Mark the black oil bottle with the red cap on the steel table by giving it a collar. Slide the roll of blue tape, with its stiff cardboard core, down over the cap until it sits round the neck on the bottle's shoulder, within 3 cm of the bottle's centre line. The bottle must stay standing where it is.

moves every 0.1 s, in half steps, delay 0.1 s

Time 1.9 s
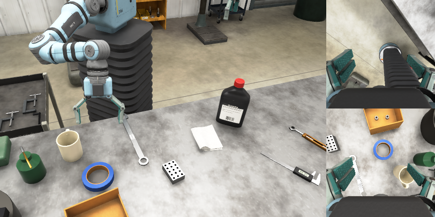C541 R453646395497590456401492491120e405609451 L588611555500600500455500411120e536565581

R500562459478534495500
R497560462477534497500
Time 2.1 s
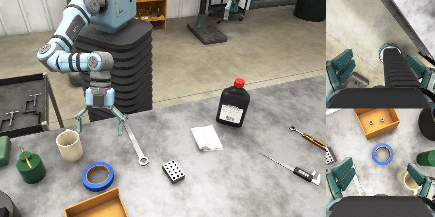C541 R453653391493587451400494504120e410617452 L588611554500600500455500411120e536565581

R498556468478534498500
R499556473480534499500
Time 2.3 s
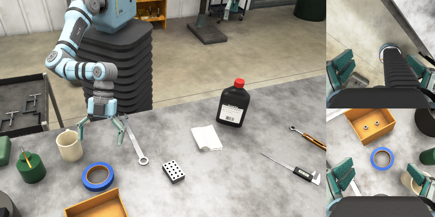C541 R453659387487583446402496517120e415624454 L588611554500600500455500411120e536565581

R498556480479534501500
R496556486479534504500
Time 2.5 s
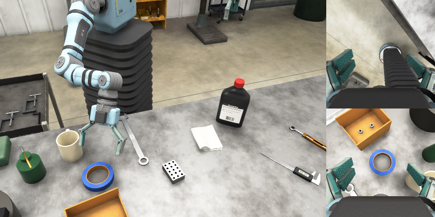C541 R453665384480580443405497530120e420629457 L588611554500600500455500411120e536565581

R492552491481532505500
R491546495483528505500
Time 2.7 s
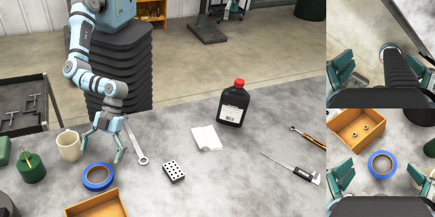C541 R452671383472576442409498541120e426633459 L588611554500600500455500411120e536565581

R490536500485522503500
R492526504487516503500
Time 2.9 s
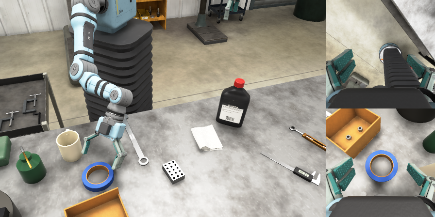C541 R451675383465573441413499550120e430635461 L588611554500600500455500411120e536565581

R495514503493508502500
hold
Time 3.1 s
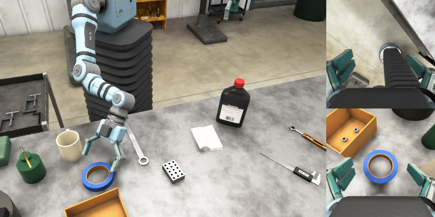C541 R450677383463571440415500553120e431636462 L588611554500600500455500411120e536565581

hold
R498504499500500500500
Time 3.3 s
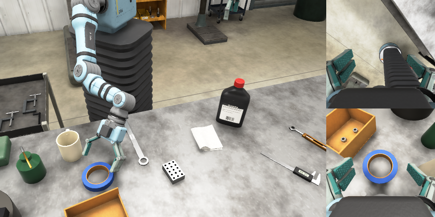C541 R450677383463571440415500553120e431636462 L588611555500600500455500411120e536565581

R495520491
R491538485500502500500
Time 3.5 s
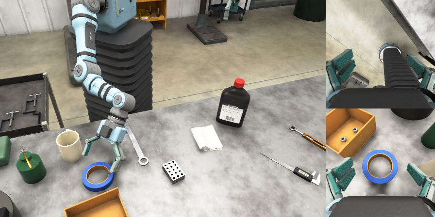C541 R449680382462571440415500553120e432636462 L588611555500600500455500411120e536565581

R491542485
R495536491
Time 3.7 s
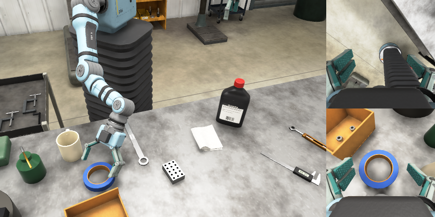C541 R448684380461571441416499554120e435636462 L588611554500600500455500411120e536565581

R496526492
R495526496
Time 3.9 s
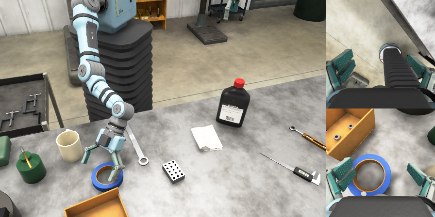C541 R449685379463570439416502554120e436636462 L588611555500600500455500411120e536565581

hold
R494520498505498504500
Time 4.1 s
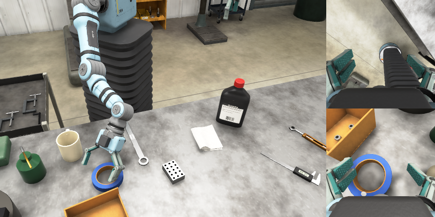C541 R448687380463571440416502554119e436636462 L588611556500600500455500411120e536565581

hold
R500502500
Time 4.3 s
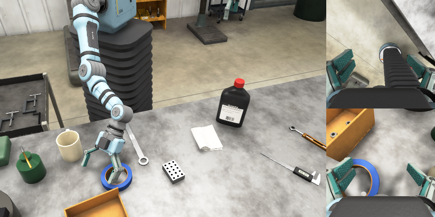C541 R448689379463571440415500553120e436636462 L588611554500600500454500411120e536565581

hold
R501490506
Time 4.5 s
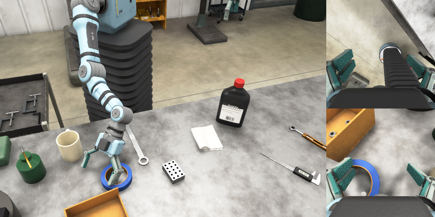C541 R448689379462571440415500553120e436636463 L588611554500600500454500411120e536565581

R502464504
R506444502
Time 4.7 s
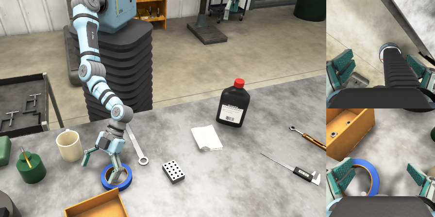C541 R449683380463571440415500553120e435636462 L588611555500600500455500411120e536565581

R523456500
R543478501500496500500
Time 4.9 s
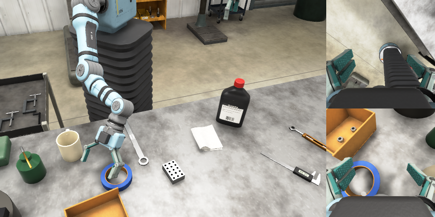C541 R450680380463571440415500553120e435635462 L588610555500600500455500411120e536565581

R555488505500494500500
R556492507500494500500
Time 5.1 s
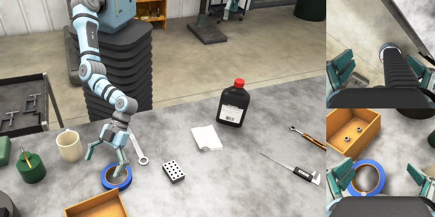C541 R458678380465571439414500550120e439635462 L588611554500600500455500411120e536565581

R556492507500494500500
R551494507500494500500
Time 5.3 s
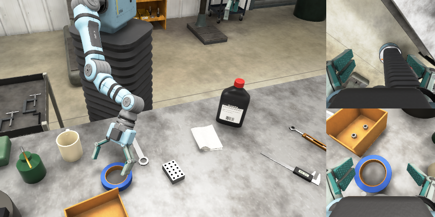C541 R463678381466571439413500549120e444634463 L588611555500600500455500411120e536565581

R532496505
hold
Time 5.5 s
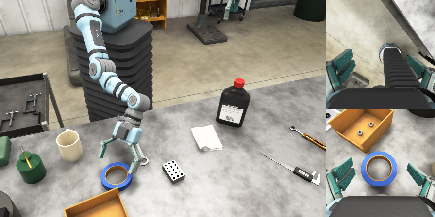C541 R466677382466571438412500548120e447633463 L588611555500600500455500411120e536565581

R501500498498498499500
hold
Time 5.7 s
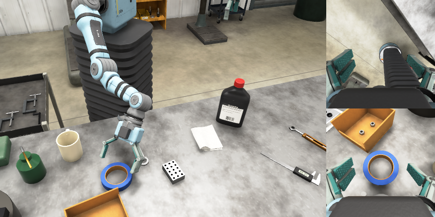C541 R466677381467571438412500547120e447633464 L588611554500600500454500411120e536565581

hold
R497518497
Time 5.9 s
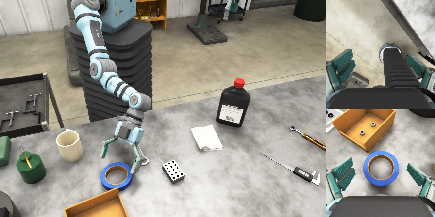C541 R466678381467571438412500547120e447633464 L588611554500600500454500411120e536565581

R492538494
R492542491
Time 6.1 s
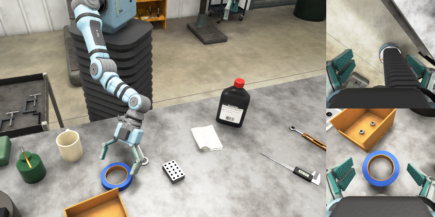C541 R465683380467571438412500547120e448633464 L588611555500600500455500411120e536565581

R493536489500500500500
R496528492
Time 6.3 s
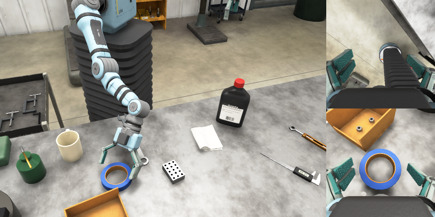C541 R465686379466571438412500548120e450631463 L588611554500600500455500411120e536565581

R499518494
R500508497
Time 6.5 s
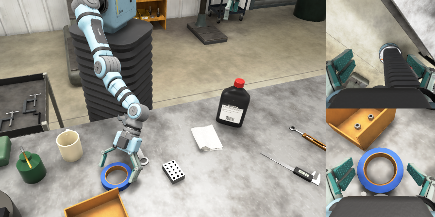C541 R464688379466571438412500548120e452629463 L588611554500600500455500411120e536565581

hold
hold
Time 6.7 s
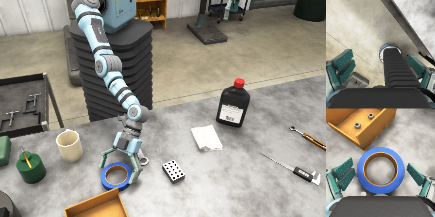C541 R464688379467571438412500547120e453629463 L588611555500600500455500411120e536565581

R500500500500500500460
R500500500500500500460
R500500500500500500460
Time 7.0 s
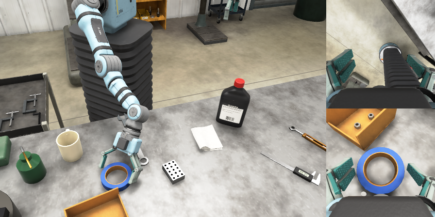C541 R464688378466571438412500547117e453629463 L588611555500600500455500411120e536565581

R500500500500500500460
R500500500500500500490
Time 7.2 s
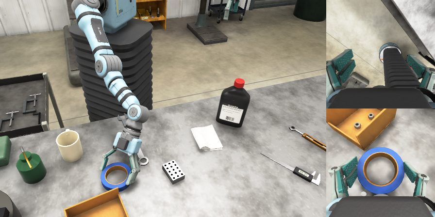C541 R464688378466571438412500548101e453628463 L588611555500600500455500411120e536565581

R499502502500500500490
R500500500500500500490
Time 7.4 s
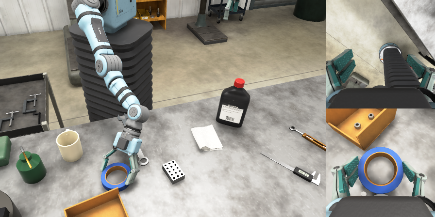C541 R464688379466571438412500548100e453629463 L588611555500600500455500411120e536565581

R500494500502500501490
R502484504
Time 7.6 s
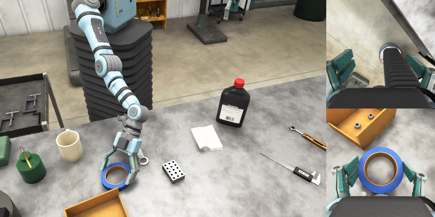C541 R464688379466571438412500548099e453629463 L588611555500600500455500411120e536565581

R509468515503500505500
R517456527508498512500
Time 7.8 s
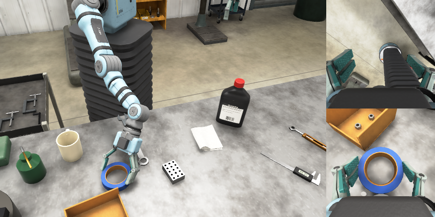C541 R465685380466571439412498547099e451631463 L588611554500600500454500411120e536565581

R537450540514494514500
R561448549517488514500
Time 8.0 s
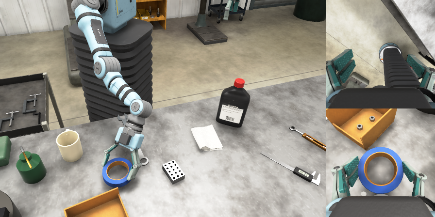C541 R469680384464572441411492544099e452631464 L588611554500600500455500411120e536565581

R580450547516482513500
R591452540514478508500
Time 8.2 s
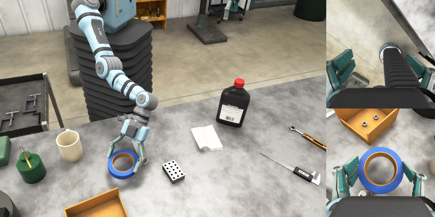C541 R477674389464574443409485538099e457630466 L588611555500600500455500411120e536565581

R597452532512474502500
R600452526508472496500
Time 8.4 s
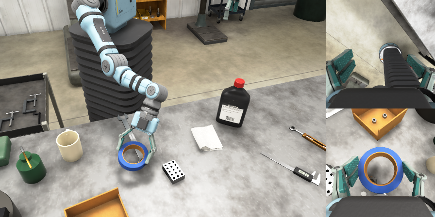C541 R485671392467576443407482531099e462628467 L588611555500600500455500411120e536565581

R603450522505468494500
R601448518501466493500
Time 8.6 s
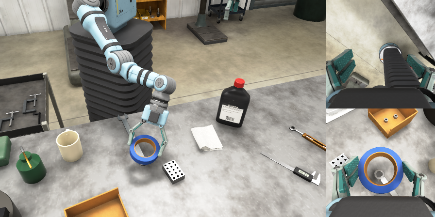C541 R498664395477578442403483517099e467624469 L588611554500600500455500411120e536565581

R600446516498466490500
R598442515496466489500
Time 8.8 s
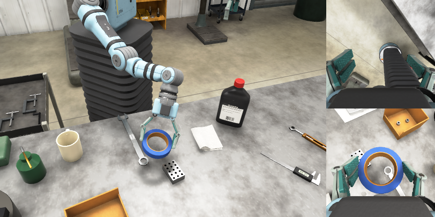C541 R506660396484578440401485508099e471622471 L588611554500600500455500411120e536565581

R599440518494464488500
R595442522494464488500
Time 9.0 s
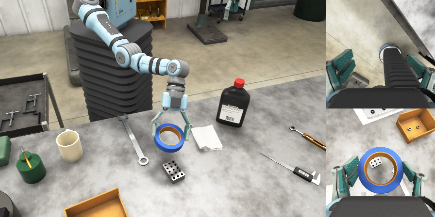C541 R517654398494578438401489496099e475619472 L588611554500600500455500411120e536565581

R594442527494466488500
R592440533494466488500
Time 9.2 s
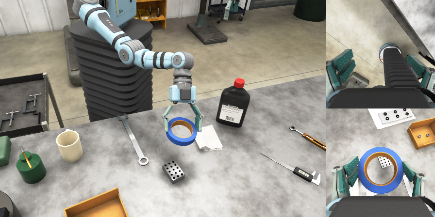C541 R527648401506577436402493483099e478616474 L588611554500600500455500411120e536565581

R591440540493464489500
R589442546493464489500
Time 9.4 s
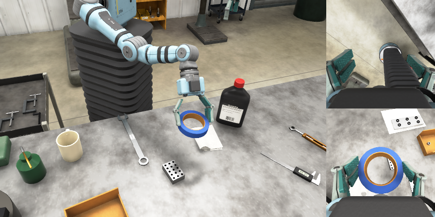C541 R539641406519574436405496468099e480614476 L588611554500600500455500411120e536565581

R587444555495464491500
R582450561496466492500
